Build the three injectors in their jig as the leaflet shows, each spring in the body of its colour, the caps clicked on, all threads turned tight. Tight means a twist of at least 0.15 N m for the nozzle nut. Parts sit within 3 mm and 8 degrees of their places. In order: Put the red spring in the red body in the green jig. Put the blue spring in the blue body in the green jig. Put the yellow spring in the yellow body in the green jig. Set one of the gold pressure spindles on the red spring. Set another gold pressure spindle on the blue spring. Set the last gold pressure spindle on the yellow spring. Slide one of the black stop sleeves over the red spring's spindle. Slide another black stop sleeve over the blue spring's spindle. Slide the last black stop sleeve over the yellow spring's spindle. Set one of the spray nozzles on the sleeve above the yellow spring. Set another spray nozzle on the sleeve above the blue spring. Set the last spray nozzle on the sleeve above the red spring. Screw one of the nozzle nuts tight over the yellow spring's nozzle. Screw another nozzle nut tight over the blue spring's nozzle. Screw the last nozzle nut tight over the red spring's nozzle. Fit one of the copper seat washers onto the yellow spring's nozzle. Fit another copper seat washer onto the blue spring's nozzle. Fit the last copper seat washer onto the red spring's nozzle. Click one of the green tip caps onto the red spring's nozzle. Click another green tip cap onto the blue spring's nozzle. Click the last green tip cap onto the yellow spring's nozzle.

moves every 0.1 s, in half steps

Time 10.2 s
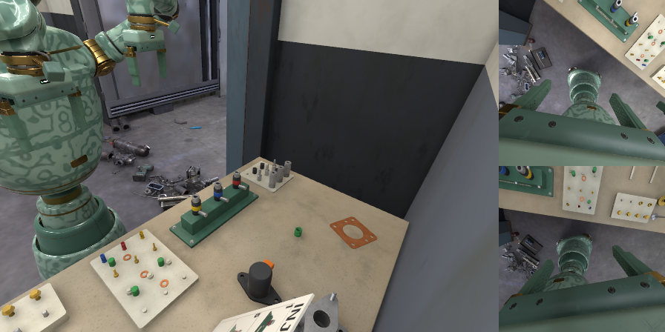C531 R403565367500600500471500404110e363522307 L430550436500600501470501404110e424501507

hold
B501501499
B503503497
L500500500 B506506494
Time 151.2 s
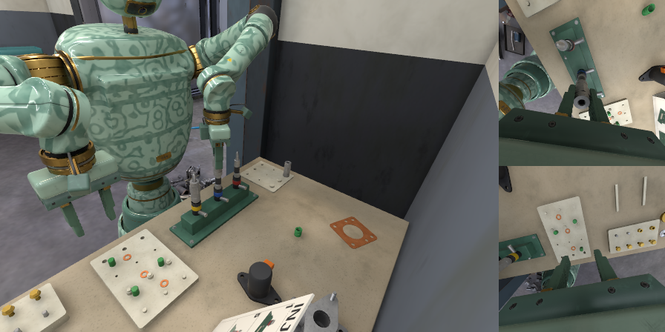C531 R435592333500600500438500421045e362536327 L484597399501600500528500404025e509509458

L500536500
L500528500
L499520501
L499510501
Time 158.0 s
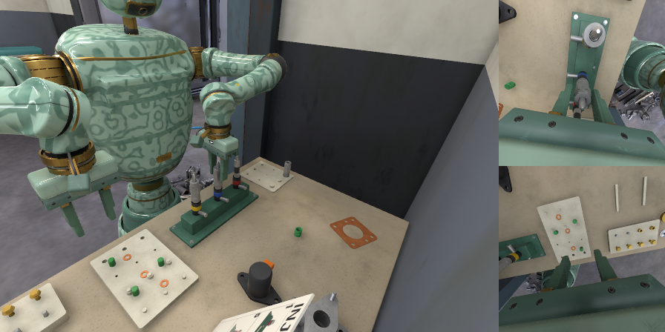C531 R435592333500600500438500421045e362537327 L484606399501600500420501560036e520541460

L500498500499386501500
L497500500500386500500
L497500500501386501500
L500498500501386501500
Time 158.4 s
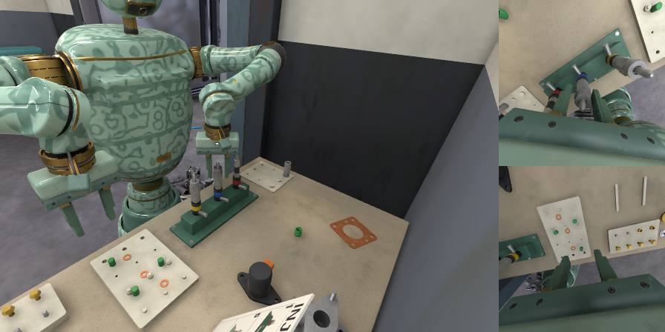C531 R435592333500600500438500421045e362537327 L484607399501600500402501482036e518532459

L500498500499386501500
L499498501500386500500e489464497
L499498501500386500500
L499500501500386500500
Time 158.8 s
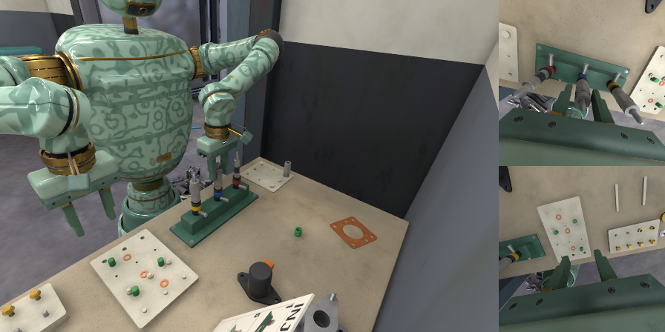C531 R435592333500600500438500421045e362537327 L484606399501600500448501414036e515524458

L499500501499386501500
L499498501499386501500
L500498500500394500500
L500500500500434500500
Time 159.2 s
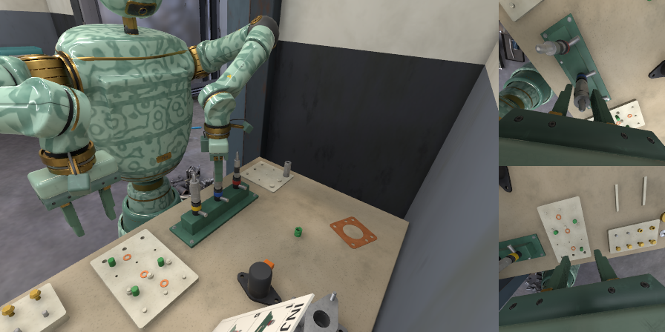C531 R435592333500600500438500421045e362537327 L484606399501600500524500403036e510516456

L499500501500476500500
hold
hold
L500498500500500500484
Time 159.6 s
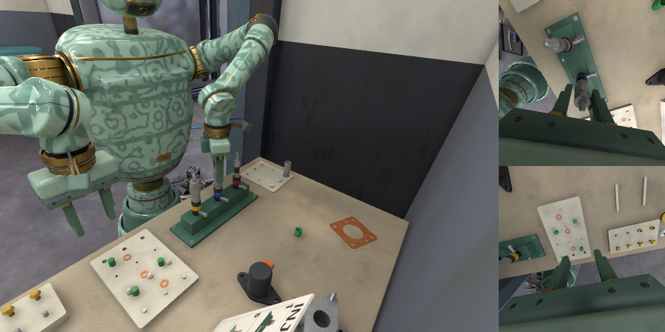C531 R435592333500600500438500421045e362537327 L484606399501600500528500404035e509514455

hold
hold
hold
L500498500500508500500
L500498500500548500500
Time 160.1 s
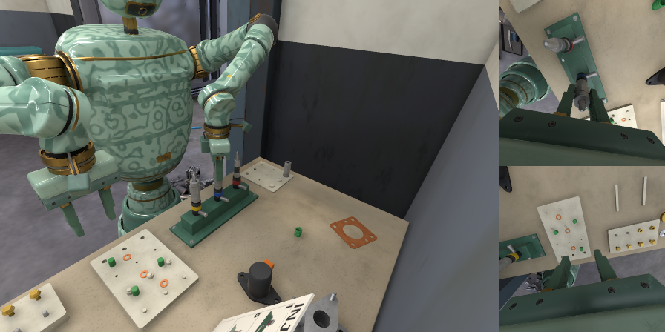C531 R435592333500600500438500421045e362537327 L484606399501600500528500404027e510515455

L500498500500590500500
L500498500500610500500
L500498503500612500500
L500498503500614500500
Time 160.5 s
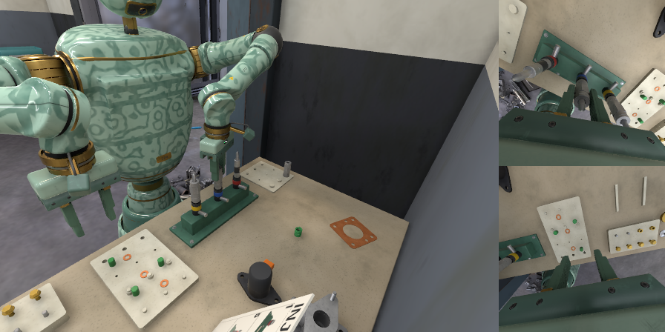C531 R435592333500600500438500421045e362537327 L484606399501600500455501410027e514523457

L500498503500614500500
L500498503500614500500
L501498501500614500500
L503498503500614500500
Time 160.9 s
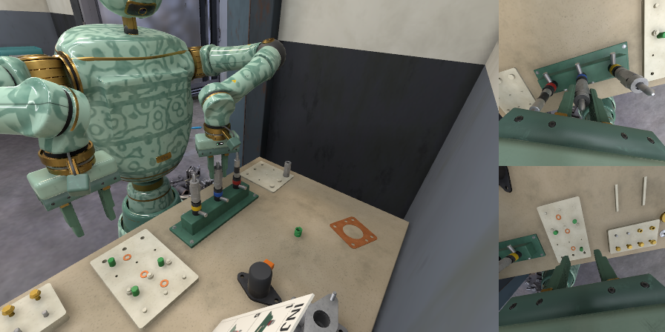C531 R435592333500600500438500421045e362537327 L484606399501600500404501473025e518531459

L503498503500614500500
L503498503500614500500
L503498503500616500500
L504498502499614499500
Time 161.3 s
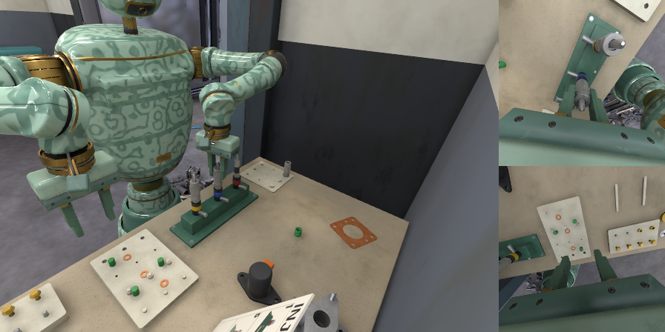C531 R435592333500600500438500421045e362537327 L483607399501600500416500554025e520539460

L504498502499614499500
L504498502499614499500
L506498503499614499500
L506498503499614499500
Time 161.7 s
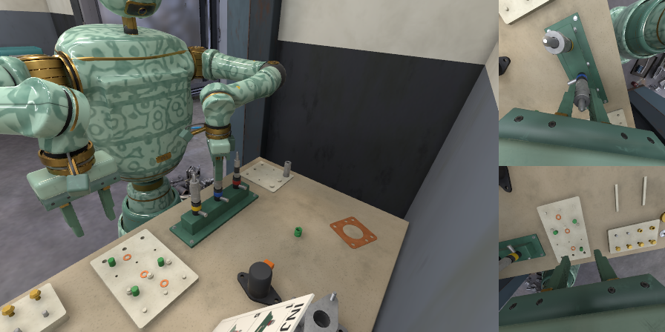C531 R435592333500600500438500421045e362537327 L483607399500600500483500599025e520547461

L506496503499614499500e498542504
L506496503499614499500
L506496503499614499500
L506496503499616499500
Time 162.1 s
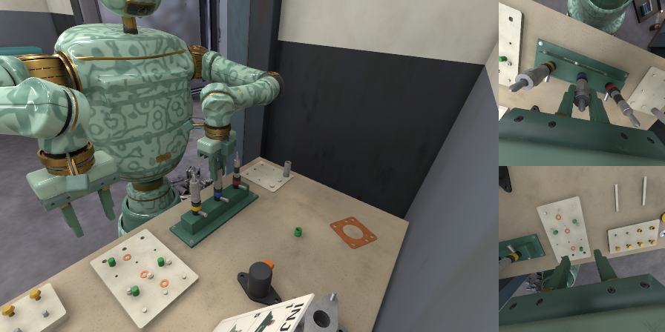C531 R434592333500600500438500421045e362536327 L483607399500600501553499585025e520555461

L506496503499616499500
L506496503497614500500
L506496503497614500500e491542503
L506496503497614500500
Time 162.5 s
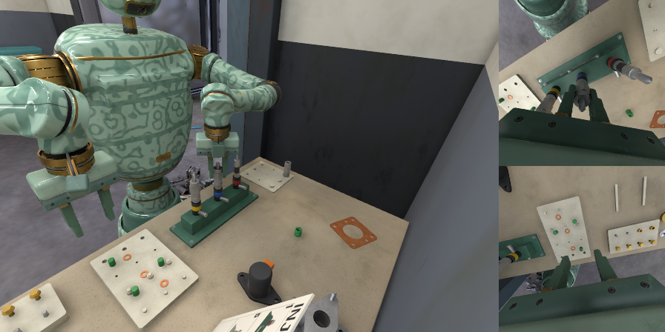C531 R434592333500600500438500421045e362536327 L483607399501600501600499506025e518563461

L506496503497616500500
L506496503499614499500
L506498503500614500500e486538500
L507498504500614500500
